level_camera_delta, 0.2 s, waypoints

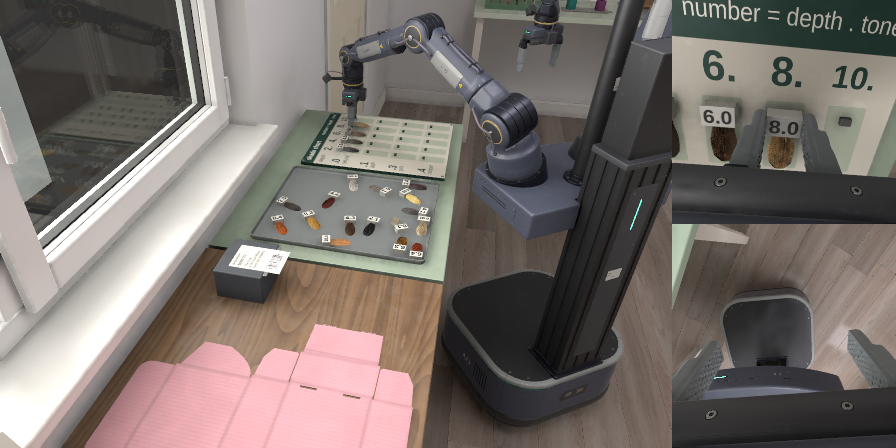R 627 574 1680, 0 100 0, 94 0 35, 110. L 53 777 1725, 0 100 0, 24 0 97, 29. Base. Camera 815, 0 58 82, 100 0 0

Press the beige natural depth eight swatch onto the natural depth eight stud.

R500500500500500500500 L500508500500501500490 B500500500
